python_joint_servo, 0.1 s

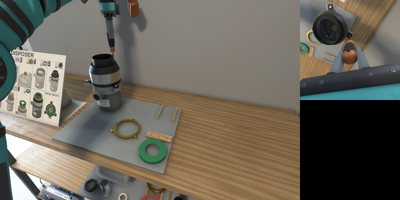R joints -3 16 61 0 103 56, 789 38 329, 1 0 -100, 80 60 1, 31. Base. Camera 146 -328 461, 80 23 -55, 28 -96 0
arm.servo_j([-0.052, 0.271, 1.057, 0.002, 1.804, 0.984])
arm.gripper.move(0.031)
base.move(0.000, 0.000, 0.000)

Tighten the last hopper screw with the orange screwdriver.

arm.servo_j([-0.053, 0.275, 1.054, -0.003, 1.812, 1.630])
arm.gripper.move(0.021)
